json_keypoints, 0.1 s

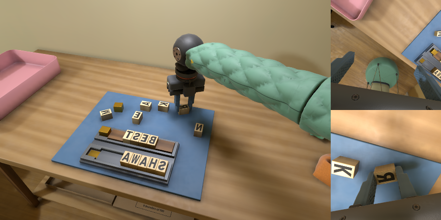R 811 -402 834, 0 0 -100, 8 -100 0, 35. L 754 114 1126, 0 0 -100, 0 -100 0, 110. Camera 271 -253 1305, 74 -12 -66, -15 -99 1
{"right": {"points": [810.2, -402.4, 954.3, 808.3, -375.1, 834.3, 812.8, -429.5, 834.3]}, "left": {"points": [754.1, 114.1, 1245.9, 753.8, 49.3, 1125.8, 753.8, 179.3, 1126.0]}}

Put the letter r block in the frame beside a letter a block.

{"right": {"points": [810.6, -401.9, 960.3, 809.1, -379.6, 840.3, 812.8, -424.1, 840.3]}, "left": {"points": [753.9, 114.2, 1245.9, 753.8, 49.3, 1125.9, 753.8, 179.3, 1126.0]}}
